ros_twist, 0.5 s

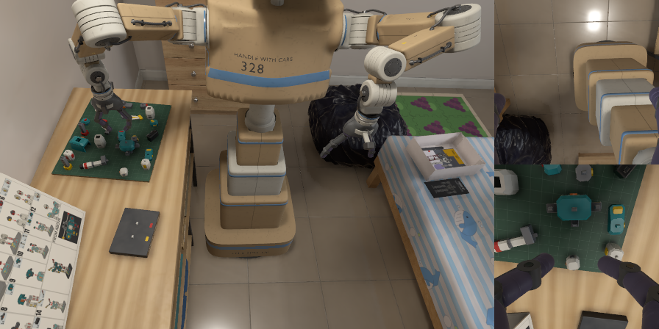R 138 -523 952, 0 3 -100, 0 100 3, 39, tips 0 -28 146, 0 27 146. L 345 219 1057, 0 0 -100, 0 -100 0, 126, tips 0 75 146, 0 -74 147. Base. Camera 943 -171 1784, -61 9 -79, 6 100 7

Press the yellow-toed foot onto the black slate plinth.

right_twist: {linear: {x: -0.021, y: 0.093, z: -0.091}, angular: {x: -0.03, y: -0.28, z: 0.08}}
right_gripper: {position: 0.040}
right_thumb: {thumb_x: 0.000, thumb_y: 0.000, thumb_z: 0.000}
right_index: {index_x: 0.000, index_y: 0.000, index_z: 0.000}
left_twist: {linear: {x: 0.000, y: 0.000, z: 0.000}, angular: {x: 0.00, y: 0.00, z: 0.00}}
left_gripper: {position: 0.126}
left_thumb: {thumb_x: 0.000, thumb_y: 0.000, thumb_z: 0.000}
left_index: {index_x: 0.000, index_y: 0.000, index_z: 0.000}
cmd_vel: {linear: {x: 0.000, y: 0.000}, angular: {z: 0.000}}
